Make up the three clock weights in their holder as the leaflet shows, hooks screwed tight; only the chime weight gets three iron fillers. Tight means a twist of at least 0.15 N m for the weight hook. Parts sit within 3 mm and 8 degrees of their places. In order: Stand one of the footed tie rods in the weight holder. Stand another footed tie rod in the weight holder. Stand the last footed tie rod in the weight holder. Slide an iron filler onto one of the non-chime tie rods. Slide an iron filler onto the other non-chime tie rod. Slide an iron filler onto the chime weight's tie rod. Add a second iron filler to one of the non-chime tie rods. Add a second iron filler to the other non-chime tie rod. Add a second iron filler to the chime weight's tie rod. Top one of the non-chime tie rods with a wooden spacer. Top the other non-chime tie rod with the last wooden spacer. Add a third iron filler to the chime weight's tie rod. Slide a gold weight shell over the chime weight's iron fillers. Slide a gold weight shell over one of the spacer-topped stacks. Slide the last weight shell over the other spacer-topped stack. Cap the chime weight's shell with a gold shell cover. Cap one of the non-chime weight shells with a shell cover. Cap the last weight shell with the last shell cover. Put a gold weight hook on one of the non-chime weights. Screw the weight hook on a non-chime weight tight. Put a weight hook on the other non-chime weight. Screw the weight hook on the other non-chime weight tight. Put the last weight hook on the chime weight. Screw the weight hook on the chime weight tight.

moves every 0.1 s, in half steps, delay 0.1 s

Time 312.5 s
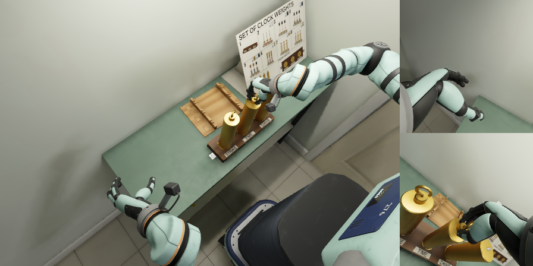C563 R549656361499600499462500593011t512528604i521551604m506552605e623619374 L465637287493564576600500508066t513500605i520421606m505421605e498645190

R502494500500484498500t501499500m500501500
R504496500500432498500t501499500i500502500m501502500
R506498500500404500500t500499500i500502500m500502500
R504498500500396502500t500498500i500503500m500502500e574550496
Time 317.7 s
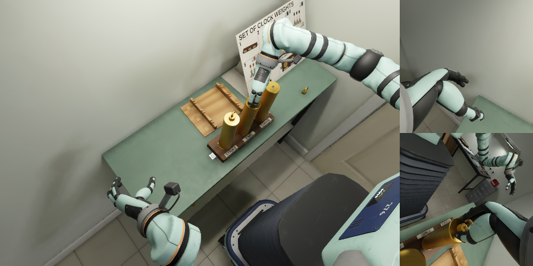C563 R549656361500600500471500404016t513525605i520553606m505553606e620625371 L465637287493564576600500508066t513500605i520421606m505421605e498645190

R502496498500462500500t500502499i499498499m500498499
Rt501511496i498494497m500496497
Rt502521492i498491496m499493495
Rt502526490i498488496m499489495
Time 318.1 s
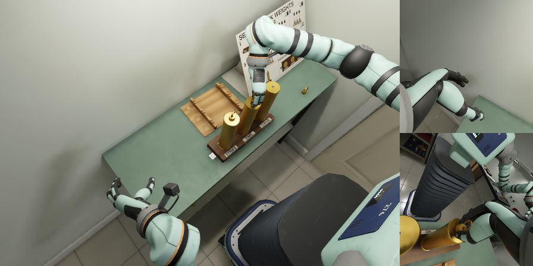C563 R549656361500600500498500400013t513526604i520551605m505551605e617623370 L465637287493564576600500508066t513500605i520421606m505421605e498645190

Ri498488496
Rt503523491m500489495
R504494498
hold
R504494498
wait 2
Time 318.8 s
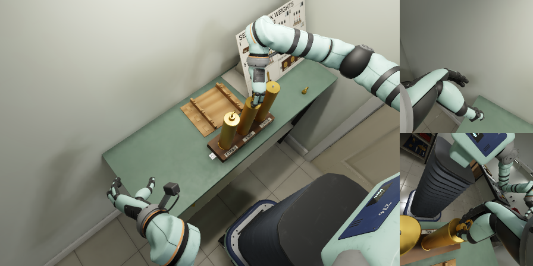C563 R549656361500600500498500400011t512527604i520550605m505551605e617623370 L465637287493564576600500508066t513500605i520421606m505421605e498645190

R504494498500544500500
R504494498500590500500
R506494498500602500500
R506494498500604500500e576528506
